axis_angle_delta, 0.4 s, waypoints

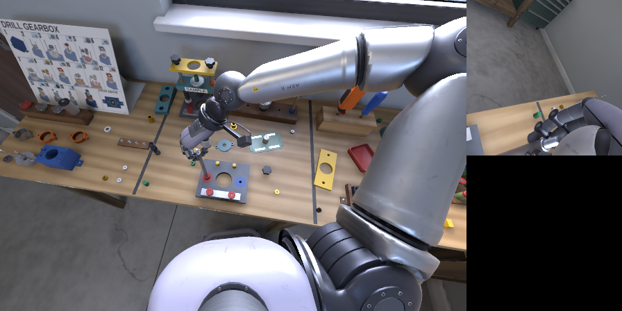R 344 58 188, 0 -1 -100, -23 97 -1, 2, tips 13 32 104, 21 48 105, 4 46 104, -9 36 46. Base. Head -6 63. Camera 114 -8 617, 45 -4 -89, -10 -99 0

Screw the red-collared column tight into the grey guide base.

position: 0.0 0.1 0.1; rotation: 0.55 0.27 -0.79 0.9; gripper: 0.5; thumb: 0.0 -0.2 0.0; index: 0.0 0.2 0.0; middle: 0.0 0.2 0.0; ring: 0.0 0.0 0.0
base: 0.0 0.0 0.0
head: 0.1 -0.2
